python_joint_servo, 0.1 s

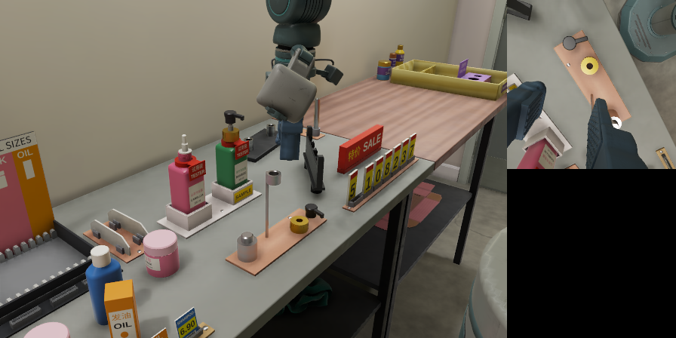R joints 8 28 114 5 39 -56, 513 -56 167, 0 5 -100, -70 71 4, 47. Torso joints 268. Camera 79 508 474, 61 -66 -43, -74 -67 -1
arm.servo_j([0.142, 0.481, 1.992, 0.079, 0.680, -0.984])
arm.gripper.move(0.047)
torso.move(0.268)

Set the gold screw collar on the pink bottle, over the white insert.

arm.servo_j([0.176, 0.489, 2.082, 0.053, 0.581, -1.166])
